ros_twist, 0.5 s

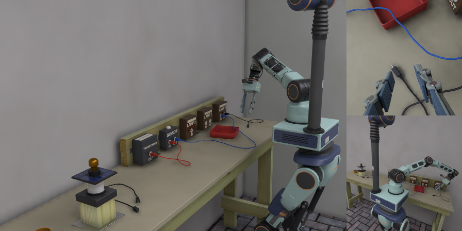R 499 -339 101, -1 45 -89, 100 3 0, 41. Base. Camera -619 1778 704, 61 -75 -26, -78 -62 -3

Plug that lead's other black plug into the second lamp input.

twist: {linear: {x: -0.033, y: 0.014, z: -0.041}, angular: {x: -0.02, y: 0.00, z: 0.67}}
gripper: {position: 0.041}
cmd_vel: {linear: {x: 0.000, y: 0.000}, angular: {z: 0.000}}
